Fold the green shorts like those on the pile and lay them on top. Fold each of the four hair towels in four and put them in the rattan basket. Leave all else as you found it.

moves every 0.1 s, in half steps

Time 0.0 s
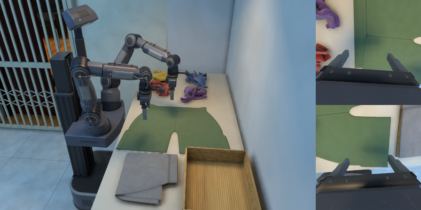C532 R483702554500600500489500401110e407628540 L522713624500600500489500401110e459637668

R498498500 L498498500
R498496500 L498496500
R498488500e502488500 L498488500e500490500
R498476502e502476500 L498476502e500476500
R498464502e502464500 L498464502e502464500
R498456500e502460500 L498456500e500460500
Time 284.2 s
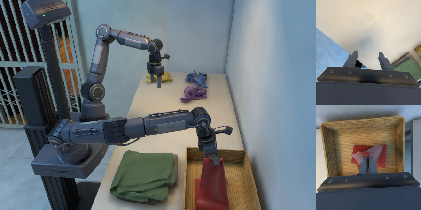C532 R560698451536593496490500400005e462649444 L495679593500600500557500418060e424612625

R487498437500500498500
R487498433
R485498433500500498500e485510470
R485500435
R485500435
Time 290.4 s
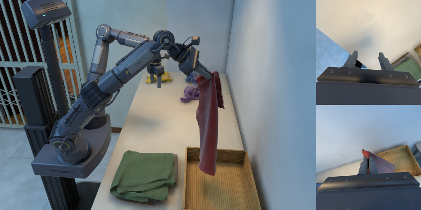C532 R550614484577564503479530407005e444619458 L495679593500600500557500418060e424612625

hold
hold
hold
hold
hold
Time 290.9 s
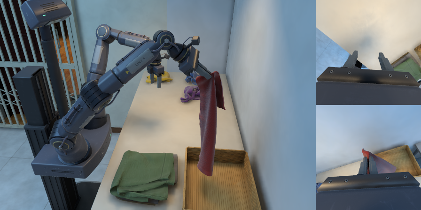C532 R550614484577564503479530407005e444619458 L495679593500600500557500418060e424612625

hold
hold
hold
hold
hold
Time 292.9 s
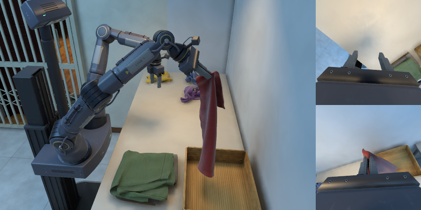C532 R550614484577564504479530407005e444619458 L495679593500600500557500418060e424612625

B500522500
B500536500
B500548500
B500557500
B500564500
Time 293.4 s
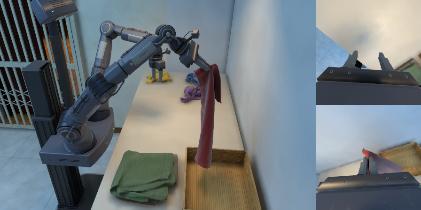C532 R553614507577564504479530407005e446619478 L498679615500600500557500418060e426612645

B500565500
B500565501
B500561501
B500556500
B500547500
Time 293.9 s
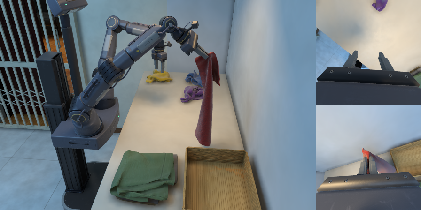C532 R556614539577564503479530407005e449619510 L501679648500600500557500418060e429612677

B500537500
B500524500
B500511500
hold
hold
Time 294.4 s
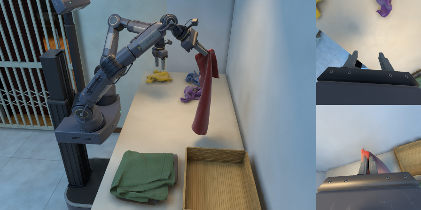C532 R557614546577564504479530407005e450619521 L501679655500600500557500418060e430612688

hold
hold
hold
hold
hold
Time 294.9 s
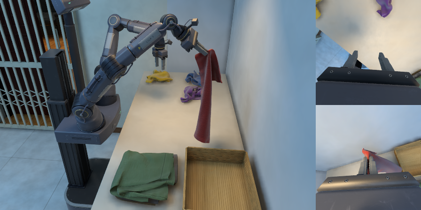C532 R557614547577564504480530407005e450619521 L501679656500600500557500418060e430612688

hold
hold
hold
hold
hold
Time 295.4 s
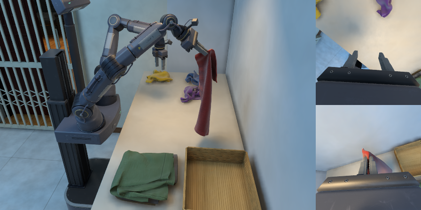C532 R557614547577564504480530407005e450619521 L501679656500600500557500418060e430612688

hold
R482498500511508507500 L497504490493494507500
R466500500520516516500 L496510480485486514497
R458500499525518521500 L495512474482484516500
R460500498525518521500 L497512474482484516500
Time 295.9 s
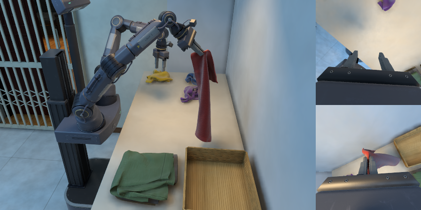C532 R551614547570571505467539414005e450618522 L501681652492599490564497423060e434615690

R458500499525520521500 L497512474482484516500
R460500500523520522500 L497512474484484516500
R458500501525518521500 L495510474484484516500
R458500499524518519500 L495510474482484516500
R457500497524520519500 L497510474482482516496
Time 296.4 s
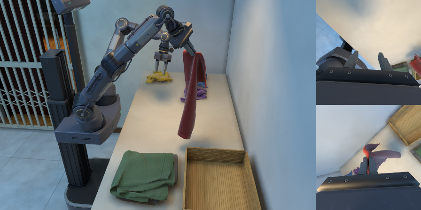C532 R541614547557581511446547431005e449617524 L501684645480594472575497434052e441619693

R458500501525520521500 L497510474482482516495
R458500503525520521500 L499510472482484516500
R458500501525520521500 L499510474482484516500
R458498499525518521500 L497508474482484516500e522528518
R460498500525518521500 L497508474482484516500
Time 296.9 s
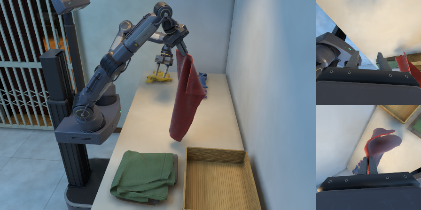C532 R531614547544588521426548452005e449616524 L501687638472584454584499446052e446625696

R460500500524518519500 L497510474479484512500
R460504498524518515500 L497510476479484508497
R459504496526516513500 L497510476479486506500
R459502496526516515500 L497510476479486506500
R462502498526516515500e482506462 L497510476479486506500
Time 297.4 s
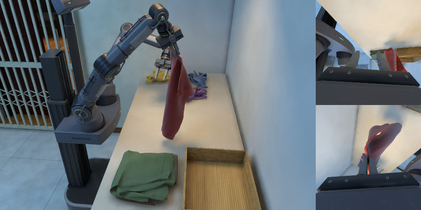C532 R521615547535587534414545475005e444616516 L501690632473572436591497458049e447630701

R462502498526516515500e478506460 L497508476479484506500
R461502496526516515500e469502459 L497508476479486506500
R461502496526516515500e466498464 L498510478479486508500
R462502498526516515500e464498466 L498510478479486506500
R464502498526516515500e460500468 L498510478479484506497
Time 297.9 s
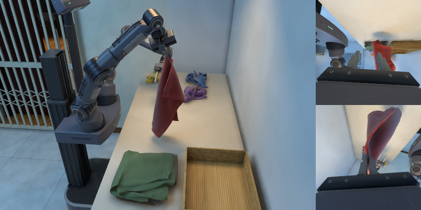C532 R512616547530582549407536497005e435616506 L501693626478556420596496471049e446635706

R464500498526516513500e458498470 L498508478479484506500
R464500498524516513500e455496473 L498508478479486506500
R464500498524516515500 L498508478479486506500
R463500496526516515500 L500508480479486506500
R461500496526516515500 L500510480479486506500
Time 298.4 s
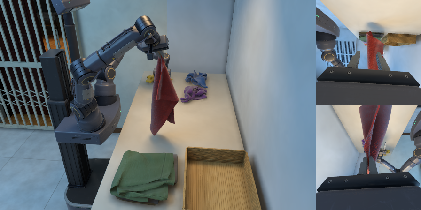C532 R503617546528573562404522517005e422615500 L501695621486539409599498484046e446643711

R463500496524516513500 L500508480479486506500
R476500499515510508500 L499504488486490504500
hold
R498498498502500502500
hold
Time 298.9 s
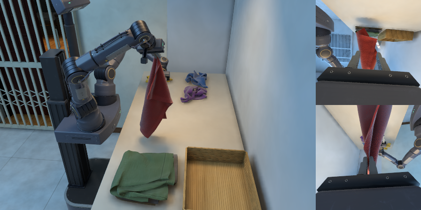C532 R500617546528569567404515525005e415613499 L501696619491531405600500490046e446648714

hold
hold
hold
R498500500
hold
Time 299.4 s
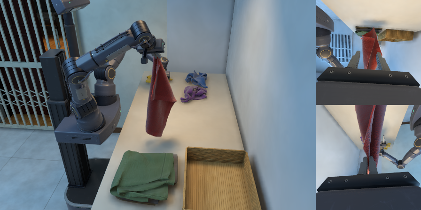C532 R500617546528569567404515525005e415613499 L501696619491531405600500490046e446648714

hold
hold
hold
hold
hold
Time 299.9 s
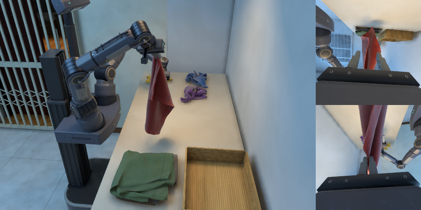C532 R500617546528569567404515524005e415613499 L501696619491531405600500490046e446648714

hold
hold
hold
hold
hold
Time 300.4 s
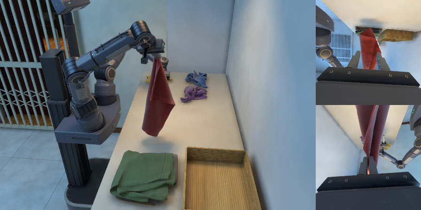C532 R500617546528569567404515524005e415613499 L501696619491531405600500490046e446648714

hold
hold
hold
hold
hold
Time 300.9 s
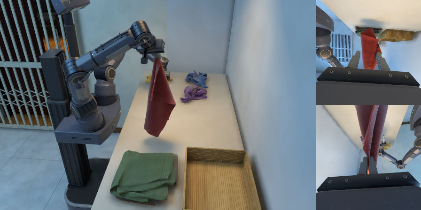C532 R500617546528569567404515524005e415613499 L501696619491531405600500490046e446648714

hold
hold
hold
hold
hold
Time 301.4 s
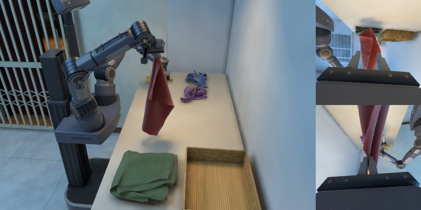C532 R500617546528569567404515524005e415613499 L501696619491531405600500490046e446648714

hold
hold
hold
hold
hold
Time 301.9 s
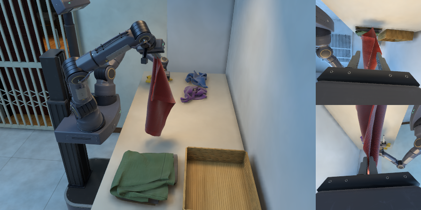C532 R500617546528569567404515524005e415613499 L501696619491531405600500490046e446648714

hold
hold
hold
hold
hold
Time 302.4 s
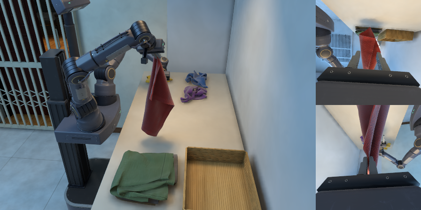C532 R500617546528569567404515524005e415613499 L501696619491531405600500490046e446648714

hold
hold
hold
hold
hold
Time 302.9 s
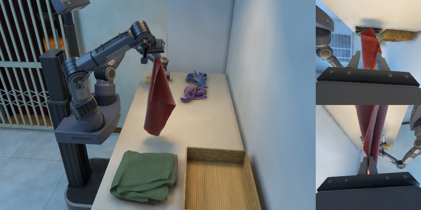C532 R500617546528569567404515524005e415613499 L501696619491531405600500490046e446648714

hold
hold
hold
hold
hold
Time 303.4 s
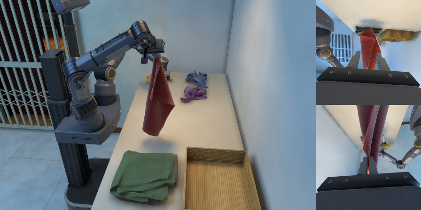C532 R500617546528569567404515524005e415613499 L501696619491531405600500490046e446648714

hold
hold
hold
hold
hold
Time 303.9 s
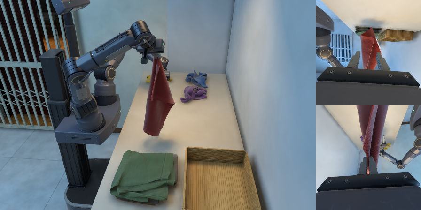C532 R500617546528569567404515524005e415613499 L501696619491531405600500490046e446648714

hold
hold
hold
hold
hold
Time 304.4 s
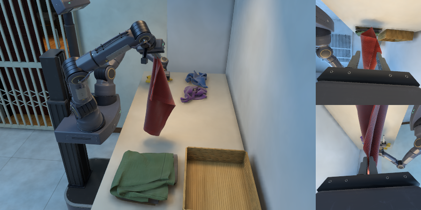C532 R500617546528569567404515524005e415613499 L501696619491531405600500490046e446648714

hold
hold
hold
hold
hold
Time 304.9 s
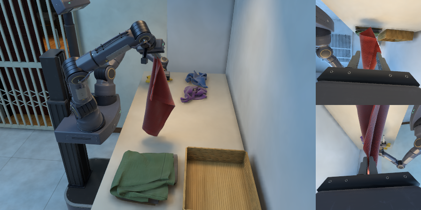C532 R500617546528569567404515524005e415613499 L501696619491531405600500490046e446648714

hold
hold
hold
hold
hold
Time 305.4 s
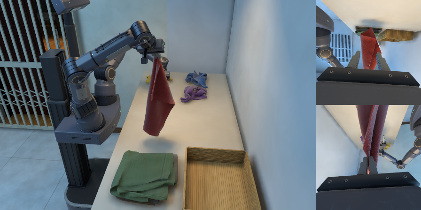C532 R500617546528569567404515524005e415613499 L501696619491531405600500490046e446648714

hold
hold
hold
hold
hold
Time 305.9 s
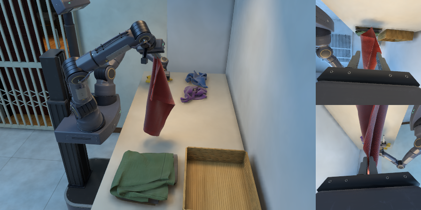C532 R500617546528569567404515524005e415613499 L501696619491531405600500490046e446648714

hold
hold
hold
hold
hold
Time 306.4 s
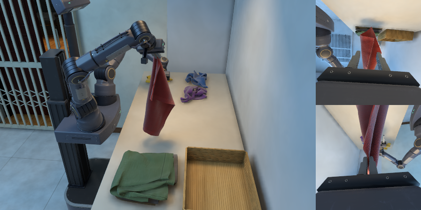C532 R500617546528569567404515524005e415613499 L501696619491531405600500490046e446648714

hold
hold
hold
hold
hold
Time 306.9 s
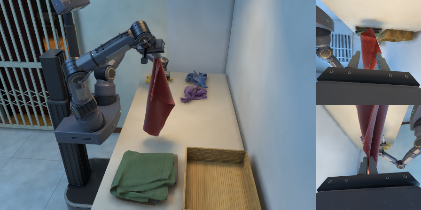C532 R500617546528569567404515524005e415613499 L501696619491531405600500490046e446648714

hold
hold
hold
hold
hold
